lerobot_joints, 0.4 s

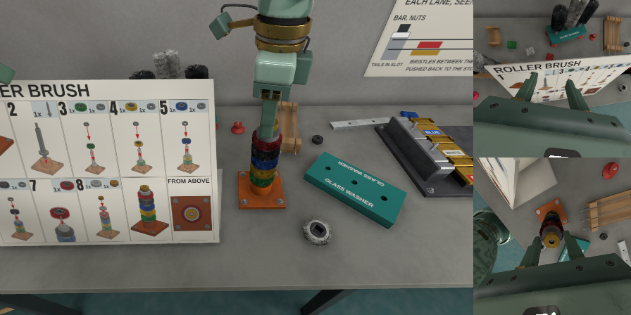R joints 143 16 -113 91 -83 96 -43, 518 -53 198, 0 1 -100, 98 -21 0, 44. L joints 150 74 -94 120 -111 108 -3, 481 317 303, 51 -16 -84, -29 -96 0, 55. Torso joints 184. Base. Head 0 46. Camera 220 1 417, 70 0 -72, 0 -100 0
{"right_j1.pos": 143.0, "right_j2.pos": 16.3, "right_j3.pos": -112.6, "right_j4.pos": 90.7, "right_j5.pos": -83.5, "right_j6.pos": 96.4, "right_j7.pos": -42.8, "right_grip.pos": 40, "left_j1.pos": 150.3, "left_j2.pos": 74.1, "left_j3.pos": -94.1, "left_j4.pos": 119.5, "left_j5.pos": -111.1, "left_j6.pos": 108.2, "left_j7.pos": -2.9, "left_grip.pos": 50, "t1.pos": 184.0, "forward.pos": 0.0, "left.pos": 0.0, "turn_left.pos": 0.0, "pan.pos": 0.1, "tilt.pos": 45.8}

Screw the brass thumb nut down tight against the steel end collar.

{"right_j1.pos": 142.4, "right_j2.pos": 16.4, "right_j3.pos": -112.0, "right_j4.pos": 90.4, "right_j5.pos": -84.1, "right_j6.pos": 97.2, "right_j7.pos": -92.5, "right_grip.pos": 40, "left_j1.pos": 150.3, "left_j2.pos": 74.2, "left_j3.pos": -94.1, "left_j4.pos": 119.6, "left_j5.pos": -111.1, "left_j6.pos": 108.2, "left_j7.pos": -2.9, "left_grip.pos": 50, "t1.pos": 184.2, "forward.pos": 0.0, "left.pos": -0.1, "turn_left.pos": 0.0, "pan.pos": 0.0, "tilt.pos": 45.8}
